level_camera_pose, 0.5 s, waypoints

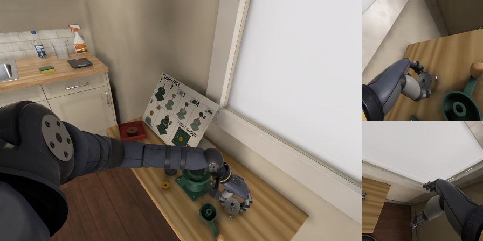R 328 113 125, 0 100 0, 94 0 34, 96, tips 15 -12 123, 21 106 124, 4 106 125, -13 107 122, -28 104 102. L 216 637 375, 0 100 0, -98 0 18, 49, tips 15 -15 124, 24 -79 125, 6 -79 125, -10 -40 63, -21 -39 57. Camera 661, 3 59 81, 100 -5 0
R582528281500600500594500534096t500500500i500500500m500500500r500500500l500500500 L554659344500600500402500518049t500500500i500500500m500500500r500500500l500500500

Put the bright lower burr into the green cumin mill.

L552646346500600500400500509034t501479497i499511499m500511498r500500494l500499496
